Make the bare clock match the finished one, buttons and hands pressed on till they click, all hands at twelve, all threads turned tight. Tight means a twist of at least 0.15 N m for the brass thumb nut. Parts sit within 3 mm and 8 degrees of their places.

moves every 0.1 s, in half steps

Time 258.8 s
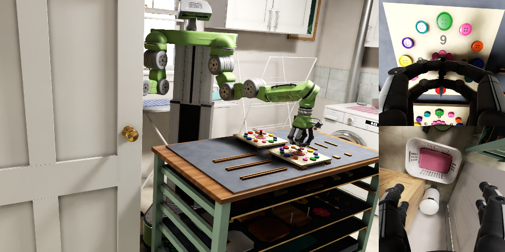C516 R393610643500600500573500431126t518426647i518574647m482574647r482426647e433575704 L631613590500600500416500446000t518508631i518493631m482492631r482509631e587560653

L499506504e499510497
L499504502e499504497
L499502502e501502498
L499502502e499502497
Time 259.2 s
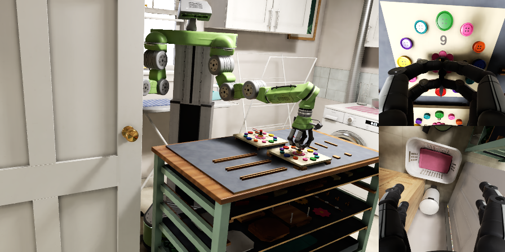C516 R393610643500600500573500431126t518426647i518574647m482574647r482426647e433575704 L631615590500600500416500446000t518508631i518493631m482492631r482509631e587561653

L499504504e499504497
L499504504e499504497
Le499502497
hold
L497498501
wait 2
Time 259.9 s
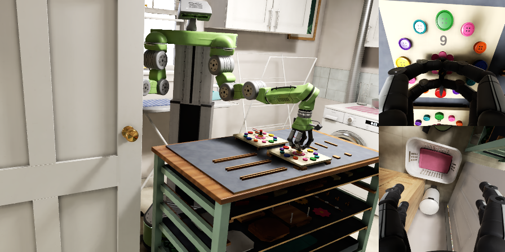C516 R393610643500600500572500431126t518426647i518574647m482574647r482426647e433575704 L631616590500600500416500447000t518508631i518493631m482492631r482509631e587562653

L499500504
L499506504
L499510502
L497514501
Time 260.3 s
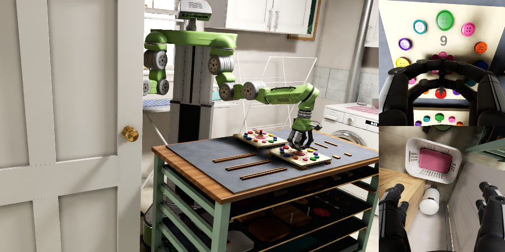C516 R393610643500600500573500431126t518426647i518574647m482574647r482426647e433575704 L632616590500600499415500447000t518508630i518493631m482492631r482509631e587562653

L497520501
L499526504
hold
L499524502
hold
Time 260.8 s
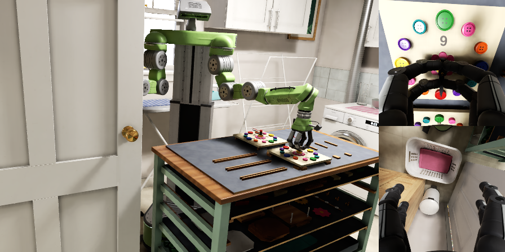C516 R393611644500600500573500431126t518426647i518574647m482574647r482426647e433575704 L631617590501600499416500446000t518508630i518493630m482492631r482509631e587563653

hold
L499512502t500494496i500511494m500511493r500488493
L499502502t500500501i500501500m500501500r500499500
L499500502t500501500i500499500m500499500r500501500
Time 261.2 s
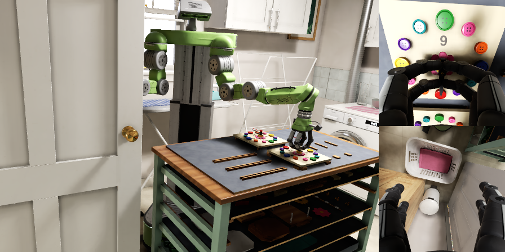C516 R393611643500600500573500431126t518426647i518574647m482574647r482426647e433575703 L631616590500600500416500446000t518508630i518493631m482492631r482509631e587562653

Lt500502500i500498500m500498500r500502500
Lt500503500i500497500m500497500r500503500
Lt500504500i500496500m500496500r500504500
Lt500508500i500491500m500491500r500508500
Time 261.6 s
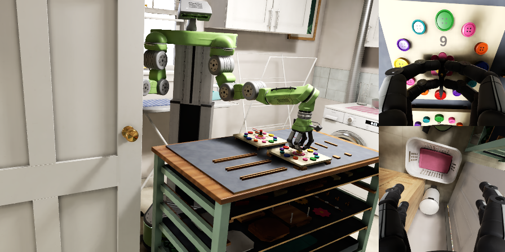C516 R393610643500600500572500431126t518426647i518574647m482574647r482426647e433575704 L631617590500600500415500447006t518512630i518490631m482488631r482512631e587562653

hold
Lm500495500
hold
L497496503
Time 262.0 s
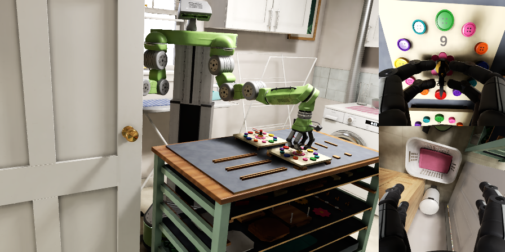C516 R393610643500600500572500431126t518426647i518574647m482574647r482426647e433575704 L632617590500600500416500447019t518518630i518483631m482482631r482518631e587562653

hold
hold
hold
L501464509500512500500
L505436523500526500500e502482507
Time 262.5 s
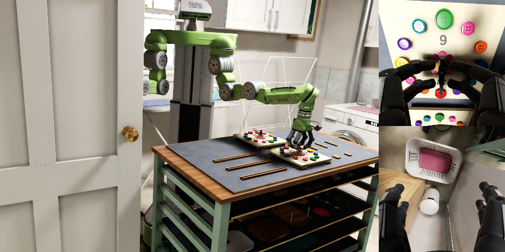C516 R393610643500600500572500431126t518426647i518574647m482574647r482426647e433575704 L631615590500600500414500449020t518518630i518482631m482482631r482518631e586561653

L516446563500550500500e501506532
Re499500497 L525482604500574500500e500538559
L533506624502590501500e498542573
L535516623502598501500e496532573
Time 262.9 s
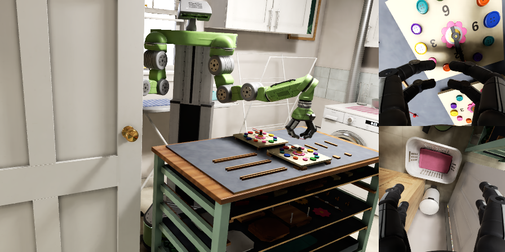C516 R393610643500600500573500431126t518426647i518574647m482574647r482426647e433575704 L636608608501600499400500494020t518518630i518482631m482482631r482518631e586566664

L534520614502602501500e496524564
L531518604502602501500e495518557
L529518599503602499500e497516552
L528518597503602499500e496516547
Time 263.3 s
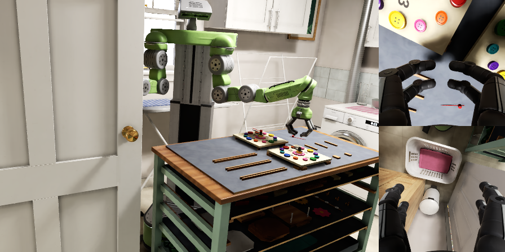C516 R393610643500600500573500431126t518426647i518574647m482574647r482426647e433574704 L643612629500600499421501562020t518518630i518482631m482482631r482518631e585570677

L526518594502602501500e497520544
L526516596502602501500e498520542
L523516597503600499500e496522541
Re499498497 L520518600503600499500e494528540
